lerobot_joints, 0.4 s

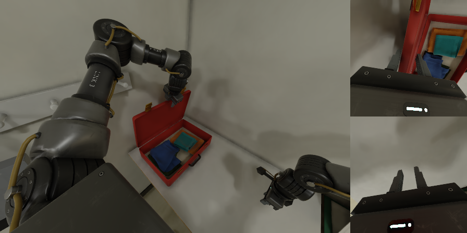R joints 91 18 -120 97 -58 -8 -93, 527 -153 897, 11 3 -99, 98 -17 10, 30. L joints 127 36 -135 99 -79 -3 -45, 583 455 1155, 26 45 -86, -9 -87 -48, 40. Torso joints 818. Base. Head 38 38. Camera 118 53 1526, 62 49 -62, 62 -79 0
{"right_j1.pos": 91.3, "right_j2.pos": 18.5, "right_j3.pos": -119.7, "right_j4.pos": 97.3, "right_j5.pos": -58.0, "right_j6.pos": -8.2, "right_j7.pos": -92.6, "right_grip.pos": 27, "left_j1.pos": 126.8, "left_j2.pos": 36.2, "left_j3.pos": -134.5, "left_j4.pos": 98.7, "left_j5.pos": -78.7, "left_j6.pos": -2.8, "left_j7.pos": -45.4, "left_grip.pos": 37, "t1.pos": 817.5, "forward.pos": 0.0, "left.pos": 0.0, "turn_left.pos": 0.0, "pan.pos": 38.1, "tilt.pos": 38.0}

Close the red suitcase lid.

{"right_j1.pos": 91.3, "right_j2.pos": 18.5, "right_j3.pos": -119.7, "right_j4.pos": 97.3, "right_j5.pos": -57.9, "right_j6.pos": -8.2, "right_j7.pos": -92.7, "right_grip.pos": 27, "left_j1.pos": 126.4, "left_j2.pos": 35.2, "left_j3.pos": -133.9, "left_j4.pos": 99.7, "left_j5.pos": -79.1, "left_j6.pos": -2.6, "left_j7.pos": -43.3, "left_grip.pos": 36, "t1.pos": 817.6, "forward.pos": -0.1, "left.pos": 0.0, "turn_left.pos": 0.0, "pan.pos": 38.1, "tilt.pos": 38.0}
